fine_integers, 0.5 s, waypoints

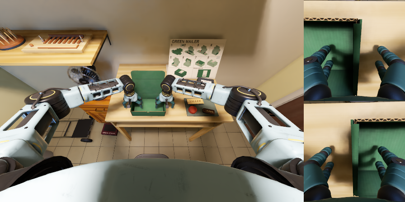R 481 -88 904, 0 -1 -100, 1 100 -1, 95, tips 19 -55 132, 19 57 132, -19 57 132, -19 -56 131. L 483 132 902, 0 0 -100, 1 100 0, 96, tips 19 55 131, 19 -57 132, -19 -57 132, -19 57 132. Base. Head 0 58. Camera 124 0 1523, 53 0 -85, 0 -100 0
48119,-8813,90363,148,31405,-144,9513,1861,-5464,13152,1857,5669,13183,-1857,5705,13183,-1857,-5641,13150,48284,13171,90195,-86,-31411,26,9632,1859,5547,13135,1857,-5705,13163,-1857,-5735,13190,-1857,5707,13190,0,0,0,10,10111

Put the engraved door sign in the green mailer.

47348,-13182,97591,2242,31360,-141,7290,1861,-4241,13109,1857,4446,13168,-1857,4465,13167,-1857,-4316,13132,47925,14715,97927,-2177,-31388,696,5703,1859,3298,13066,1857,-3662,13103,-1857,-3828,13123,-1857,3758,13124,6,-6,1,10,10110
